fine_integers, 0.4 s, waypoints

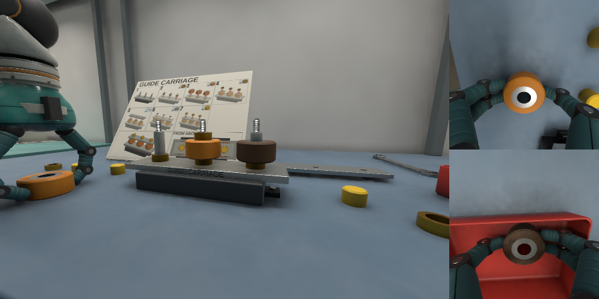R 466 -343 14, 2 -2 -100, 9 -100 2, 50, tips 0 -35 134, 12 31 131, -12 33 132. L 335 349 9, 1 0 -100, 100 2 1, 51, tips 0 35 138, 12 -33 134, -12 -33 135. Base. Camera 182 25 102, 95 27 -14, 27 -96 0
46643,-34313,1446,31190,1457,293,4991,0,-3516,13436,1151,3069,13061,-1151,3300,13248,33481,34946,885,22013,22347,64,5112,0,3516,13774,1152,-3288,13386,-1151,-3325,13461,0,0,0

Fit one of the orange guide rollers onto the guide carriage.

46557,-34247,2743,31189,1453,290,5320,0,-3762,13761,1152,3304,13191,-1151,3523,13572,33699,34591,3092,22031,22362,35,3612,0,2466,13249,1151,-2400,12888,-1151,-2536,13046,0,42,-1
